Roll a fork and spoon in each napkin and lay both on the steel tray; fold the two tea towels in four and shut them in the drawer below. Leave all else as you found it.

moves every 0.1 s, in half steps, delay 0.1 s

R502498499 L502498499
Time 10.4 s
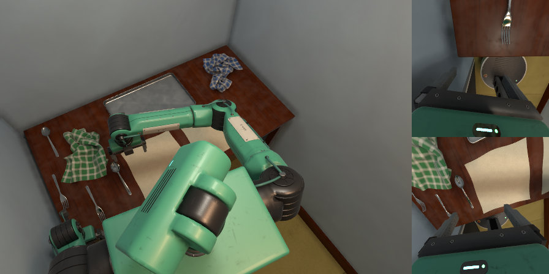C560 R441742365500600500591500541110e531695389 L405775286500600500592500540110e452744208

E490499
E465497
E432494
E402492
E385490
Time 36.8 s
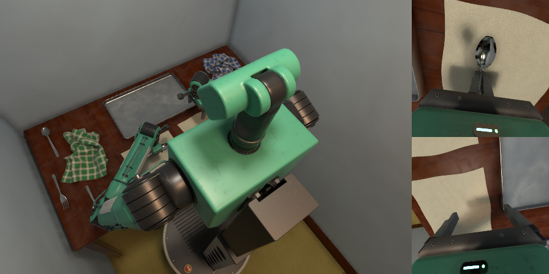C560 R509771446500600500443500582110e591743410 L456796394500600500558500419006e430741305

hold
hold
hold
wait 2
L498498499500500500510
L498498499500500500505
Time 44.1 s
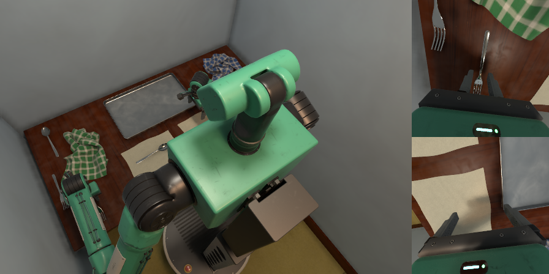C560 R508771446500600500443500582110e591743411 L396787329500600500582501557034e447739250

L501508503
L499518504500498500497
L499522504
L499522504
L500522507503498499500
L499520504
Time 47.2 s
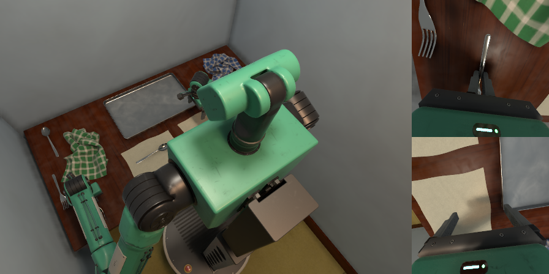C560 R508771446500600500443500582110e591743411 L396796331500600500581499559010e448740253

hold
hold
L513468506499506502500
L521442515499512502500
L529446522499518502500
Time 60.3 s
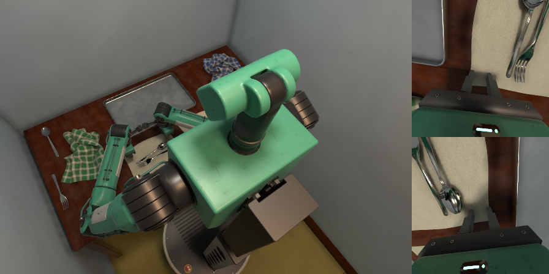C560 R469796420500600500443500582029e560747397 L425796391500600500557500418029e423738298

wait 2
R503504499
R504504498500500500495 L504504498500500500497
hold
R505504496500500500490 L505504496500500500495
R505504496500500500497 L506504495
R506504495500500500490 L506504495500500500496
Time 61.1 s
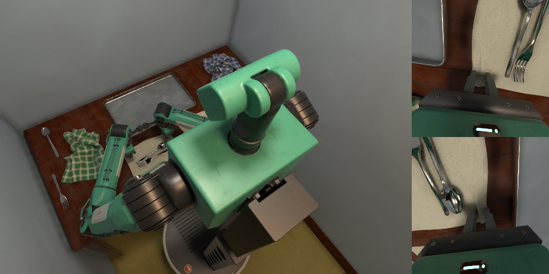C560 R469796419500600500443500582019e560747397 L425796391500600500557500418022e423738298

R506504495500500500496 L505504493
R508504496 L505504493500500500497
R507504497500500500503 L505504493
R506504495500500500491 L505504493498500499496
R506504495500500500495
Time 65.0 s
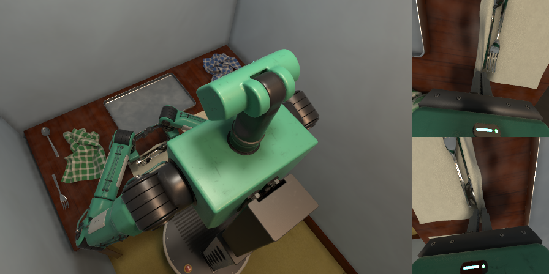C560 R476788410500600500443500582007e567749393 L433788380500600500557499418002e423737288

hold
R503498495 L505498496
R506498492 L506498495
R510500490 L510498490
R511500488 L511498488500498500500
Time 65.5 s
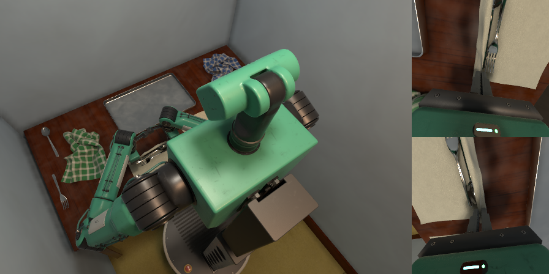C560 R477788409500600500443500582007e568750392 L434788379500600500557499418002e423738287

R512500486 L512500486
R511500484501502498500 L512500486
R513502485 L512500486
R510502485 L512500486
R511502488 L512500486
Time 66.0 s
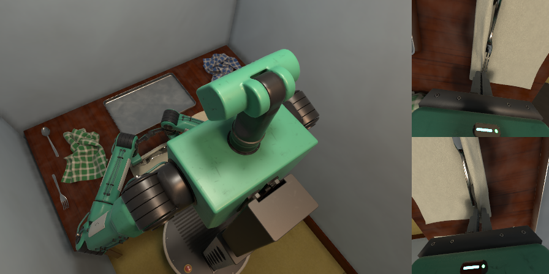C560 R479789405501600500444500583007e569750391 L436789376500600500558499418002e423738284

R510502485 L512502486
R512504486 L512504486
R512506486 L510504485
R510506490 L508502488
R506504492 L506500492
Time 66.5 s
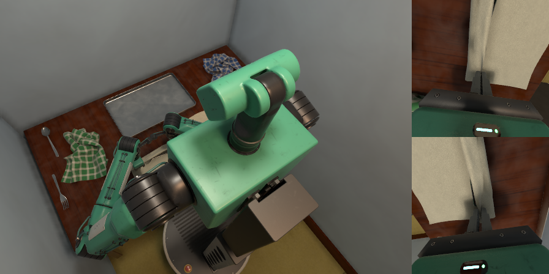C560 R482790402501600500444500583007e572751389 L439790372501600500557499418002e424738281

hold
hold
R503498499 L503500499
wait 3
R504500498
R505502496501500503500 L503500495
R507504493 L506502492
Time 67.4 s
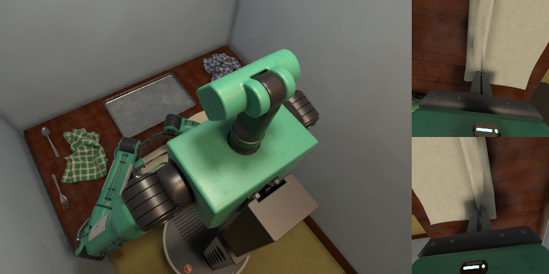C560 R482791401501600500444500583007e573752388 L439790371500600499557499418002e424738280

R508506491 L507504490
R510506490500498500500 L510504490502502501500
R508506491 L510504490
R507504493 L507502493
R506504495 L505502493
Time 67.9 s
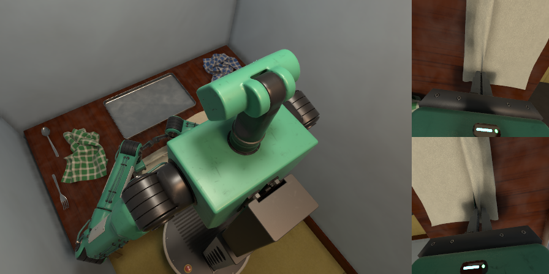C560 R484792399500600500443500582007e575752387 L440791369500600500557500418002e425737278

hold
hold
hold
R501498498500500500513 L503500499499500502514
R502496497500500500516 L504502498499500502517
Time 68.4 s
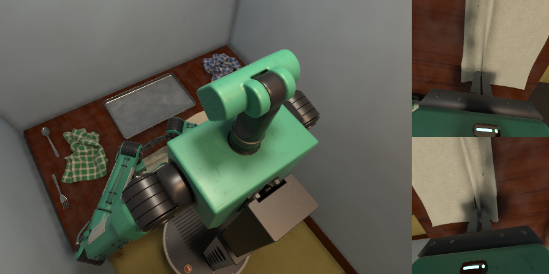C560 R484793398500600500443500582007e576752387 L441791369500600500557500418002e425737277

R503496495 L505500496
R506496495500500500503 L506498495500500500503
R506494495 L507496493
R507494493 L507496493
L505496496
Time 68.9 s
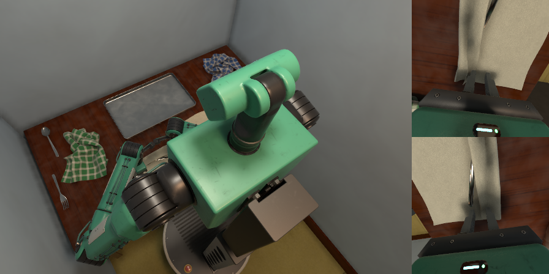C560 R485792398500600500443500582026e576752386 L442792368499600500557500418022e425737276

hold
hold
R505492493 L505492493
R509486487500500500503 L509486487500500500504
R515484479 L515482479
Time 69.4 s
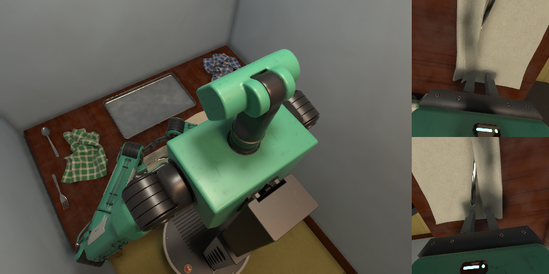C560 R485791396500600500443500582027e577752386 L442791366499600500557500418023e425737276

R518484474 L518484474501498498500
R520490470 L520490470
R522496469 L523496470
R523500467 L523498470e510500475
R523500467 L522498469500500500503e511498474
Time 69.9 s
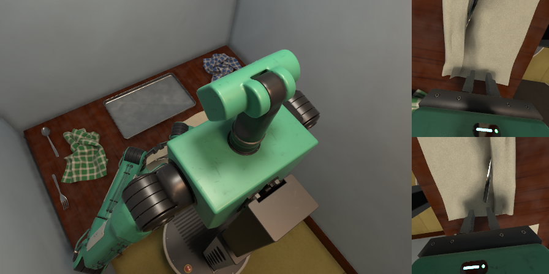C560 R490789389500600500443500582029e581753383 L447788360500600500557500418026e425736270

R524500465 L523500467
R525500464 L524502465
R525504464e524502473 L524504465
R525504464 L523504467
R520502470 L518504474
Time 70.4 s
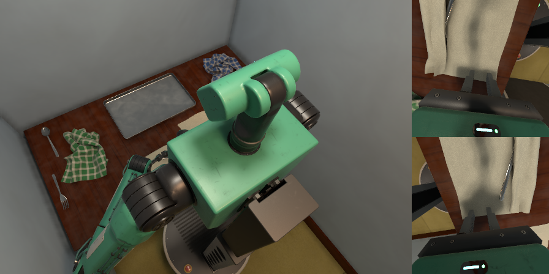C560 R496789380500600500443500582029e587753377 L452789351500600500557500418029e427734262

R515502479 L514504480
R508502488
L505500496
hold
R503498499
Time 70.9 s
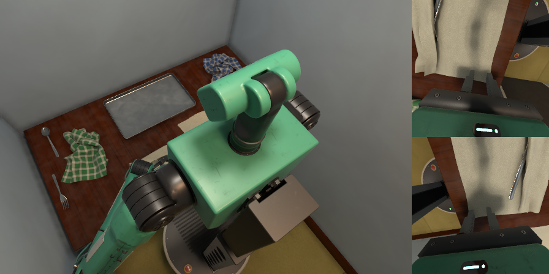C560 R498790376500600500443500582029e590753374 L455790348500600500557500418029e428733259

L501498498
R503504495 L503504495
R507512490 L505510493
R508516488 L506514492
R510514490500500500497 L507514490499500502497
R508514491 L507514490
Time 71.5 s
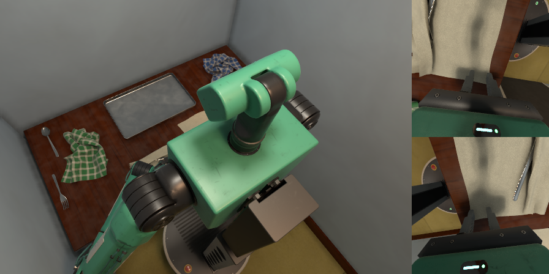C560 R499792375500600500443500582028e591753373 L455792346500600500557500418029e429733258

R508514491 L508514491
hold
R502502497 L504502498500502500500
hold
hold
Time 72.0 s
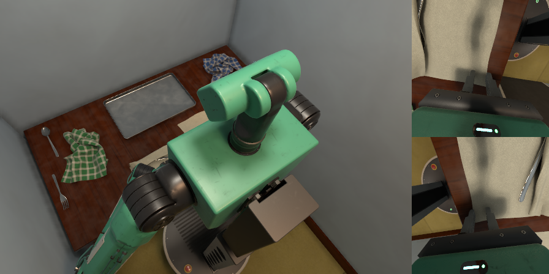C560 R500795373500600500443500582026e592753372 L456795345500600500557500418026e429733257

R503498499
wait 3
R503500499
R503502499 L501502498
R503504499 L501504498
R501506498 L503504499
R500506500 L503504499
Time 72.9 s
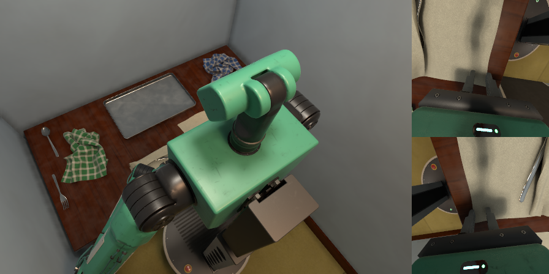C560 R500796373500600500443500582026e592753372 L456796345500600500557500418026e429733257

R503506499 L503504499
R503506499 L502504501
R503504499 L500504500
R502504501500500500495 L500504500500500500495
hold
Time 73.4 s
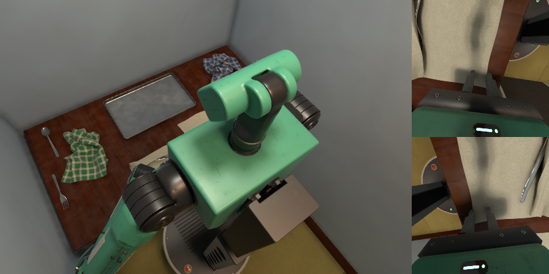C560 R500796373500600500443500582025e592753372 L456796345500600500556500417026e429733257

hold
hold
R502502501500500500497 L500504500500500500497
L500504500500500500497
R502504501
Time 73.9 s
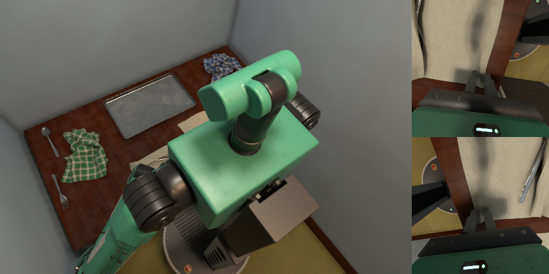C560 R500796373500600499443501582018e592753373 L456796345500600500556500417019e429733257

hold
R502504501500500500495 L500502500500500500495
hold
hold
R502502501 L500504500
R502504501502500501497 L500504500500500500497
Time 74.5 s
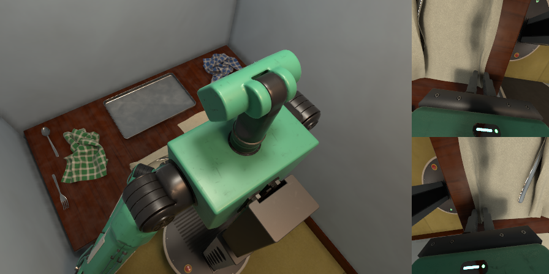C560 R500796373500600499443501582013e592753373 L456796345500600500556500417014e429733257

hold
R502504501
hold
R502504501500500500497 L500504500500500500497
hold
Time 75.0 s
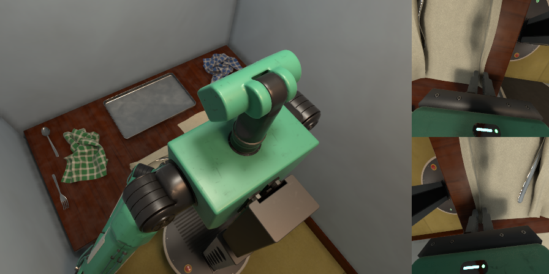C560 R500796373500600500443500582006e592753373 L456796345500600500556500417006e429733257

R501504503500502500503
L502504501500500500503
R502502501500500500497 L502502501500500500497
R502504501 L500504500
L501504498500500500505
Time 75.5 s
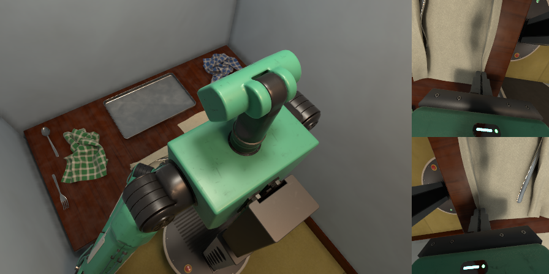C560 R499796374500600499443500582002e592753373 L456796346500600500557500418002e429733257

R503504499500500500505
R502504501500500500495 L501504498499500502495
hold
L500504500500500500500
hold
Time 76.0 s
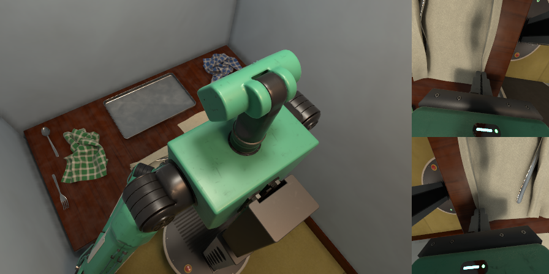C560 R499796374500600499443501582001e592753373 L456796346500600499557500418002e429734258

hold
hold
L501502498
hold
L501504498
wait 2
R501498503 L500496500
R499490504 L499488502
R497480508502500501500 L498478506
R496472509 L496470509
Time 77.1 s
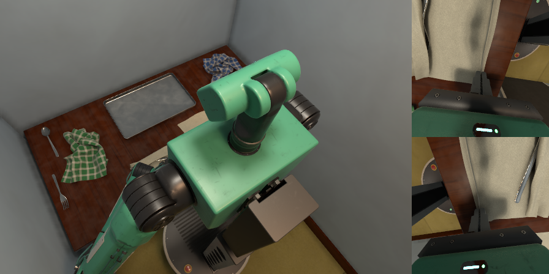C560 R499794375500600500443500582001e591753374 L455794346500600500557500418002e429733258

R495470511 L495468511
R494472513 L494472513
R490474515 L493476514500498500500
R488476518 L490474518
R488478521 L488476521
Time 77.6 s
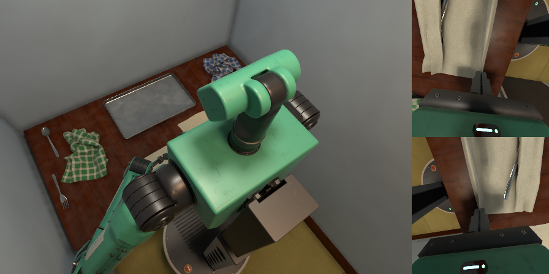C560 R496787379500600500443500582001e587754376 L453787350500600500557500418002e427733261

R487478523 L488478521
R486478524 L487480523
R486482524 L486482524
R485484526 L486486524
R485488526 L484488523
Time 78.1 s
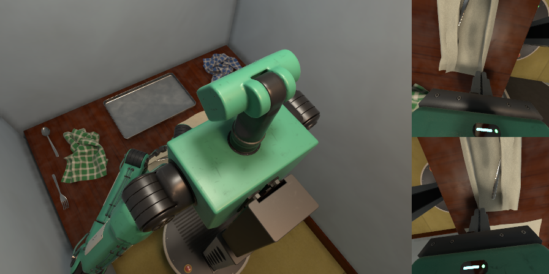C560 R492782384500600500443500582001e583753379 L449782356500600500557500418002e425734266

R483490525 L486490524
R484492523 L486490524
R485492526 L487492523
R483492527 L486492524
R483494527 L485494526
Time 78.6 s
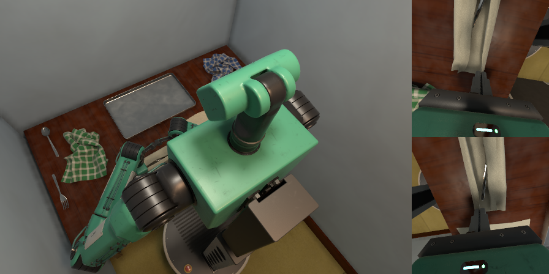C560 R487780392500600500443500582001e576752384 L444780363500600500557500418002e423735273

R483494527 L485496526
R483496527 L486496524
R483496527 L485496526
R483496527 L485496526
R482498526 L485498526
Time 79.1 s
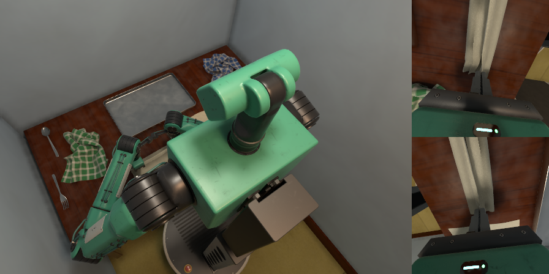C560 R483779398500600500443500582001e572751388 L440779369501600500557500418002e422735278

R483502527 L485502526e501506523
R485504526 L486504524e503506524
R485506526 L486506524501500503500e501504523
R485508526 L485508526
R485510526 L486512524
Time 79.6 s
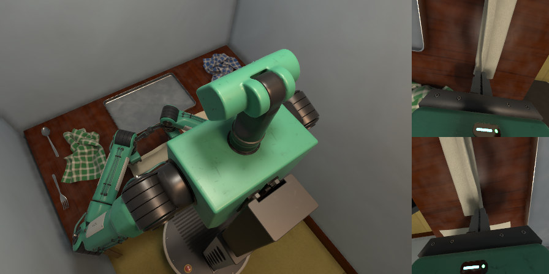C560 R478781405500600500443500582001e567750392 L436781375500600500557500418002e422736284

R485512526e481496506 L487512523
R486512524 L488512521
R486514520 L489514519
R488518521 L488518518
R489520519 L489518516
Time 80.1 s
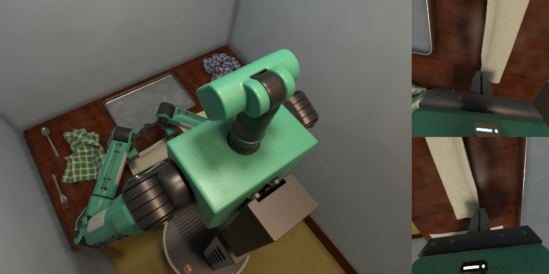C560 R473784412500600500443500582001e563749394 L432785381500600500557500418002e421737289

R491516516 L494516513
R496512509 L497512508
R499506504
R502500501 L502500501
hold
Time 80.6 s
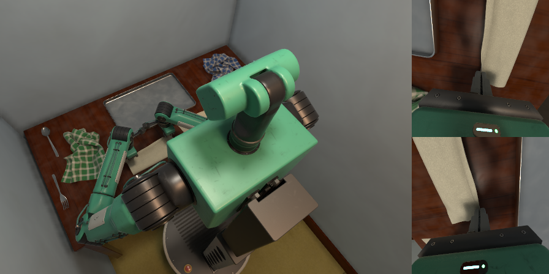C560 R471788415500600500443500582001e562748395 L430788384500600500557500418002e422737291

hold
R501500503 L499500502500502500500
R498500506 L499500504
R493502510 L496502509
R491504513 L495502511
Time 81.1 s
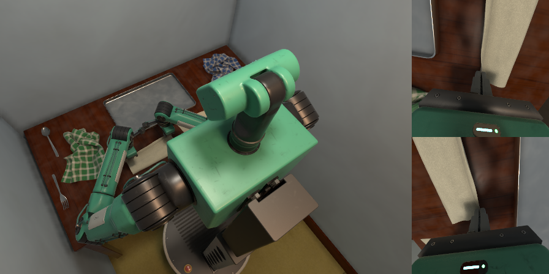C560 R471788416500600500443500582001e561748396 L429788385500600500557500418002e422737292

R493504514 L494504513
R493504514 L494504513
R492506512 L494504513
R492506512 L495506511
R494506513 L495508511
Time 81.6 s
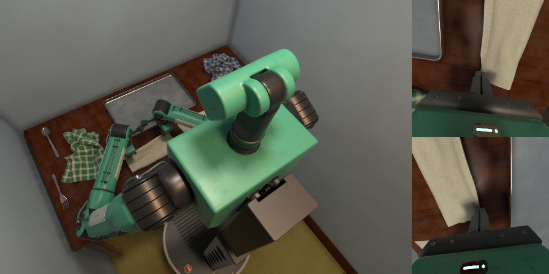C560 R468790419500600500443500582001e559746397 L427790388500600500557500418002e422737295

R493508514 L495508511
R494508513 L495508511
R495508511 L495508511
R496506509 L495506507
R495506507 L498504503
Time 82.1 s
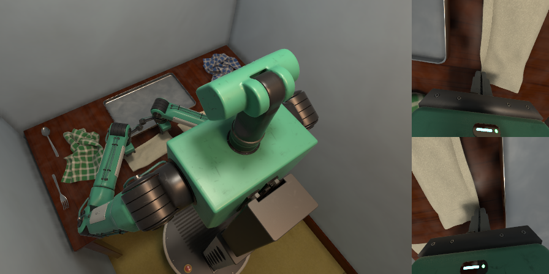C560 R466792423500600500443500582001e556745399 L425793391500600500557500418002e422737298

hold
L502500501
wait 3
R503500499 L500500500
R502502501 L499502502
R502504501501500498500 L499502504
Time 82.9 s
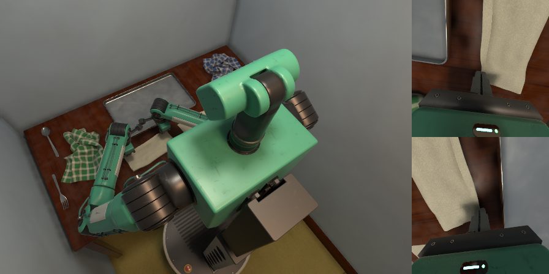C560 R465793423500600500443500582001e555745399 L425794392500600500557500418002e422737299

R502502501 L499502504
hold
hold
R503500499
hold
